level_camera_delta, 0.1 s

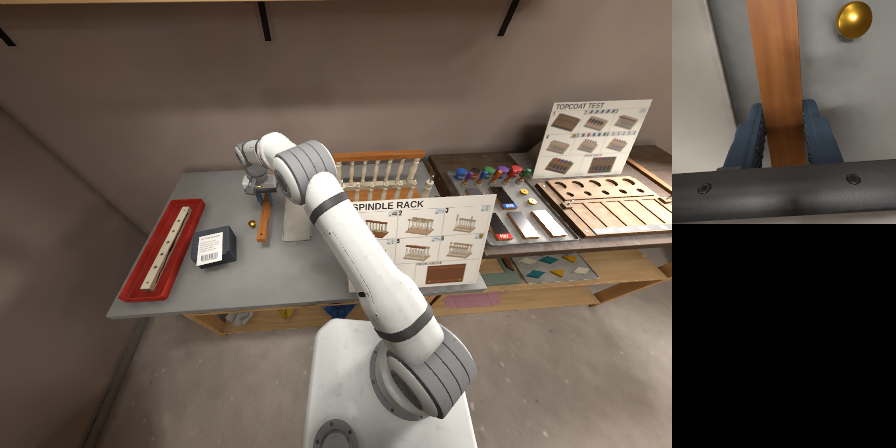R -268 634 604, -1 100 0, -100 -1 -7, 28. Base. Camera 706, 0 79 62, 100 0 0

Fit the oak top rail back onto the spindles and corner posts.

R521444500500505500472 B500500500
